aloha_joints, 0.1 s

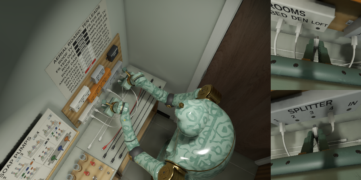R joints 43 -3 -11 106 37 -120 50, 622 -166 185, 67 1 -75, 2 -100 1, 14. L joints 51 -5 -34 95 32 -115 72, 626 33 184, 70 -1 -72, -1 -100 1, 13. Torso joints 272. Base. Camera 171 392 1593, 22 -36 -91, -87 -49 -2
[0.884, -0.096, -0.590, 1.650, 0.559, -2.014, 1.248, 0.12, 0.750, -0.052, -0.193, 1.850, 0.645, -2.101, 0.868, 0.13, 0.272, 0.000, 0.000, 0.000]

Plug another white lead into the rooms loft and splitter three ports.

[0.921, -0.099, -0.579, 1.593, 0.568, -1.989, 1.231, 0.00, 0.791, -0.051, -0.186, 1.793, 0.649, -2.089, 0.860, 0.00, 0.272, 0.000, 0.000, 0.000]
